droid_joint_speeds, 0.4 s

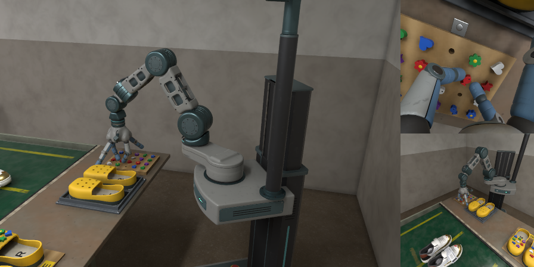R joints 62 -25 25 113 0 42 17, 430 -359 18, 0 0 -100, 60 -80 0, 17, tips 0 -17 157, 124 0 138, 0 18 157, -124 0 138. Torso joints 536. Base. Camera 451 1114 722, -24 -90 -37, -97 25 2

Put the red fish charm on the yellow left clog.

[0.00, 0.00, 0.00, 0.00, 0.00, 0.00, 0.00, 0.96, 0.000, 0.005, 0.001, -0.002, 0.000, 0.002, 0.000, -0.004, 0.000, 0.000, 0.000, 0.000, 0.000, 0.000, 0.000, 0.000]
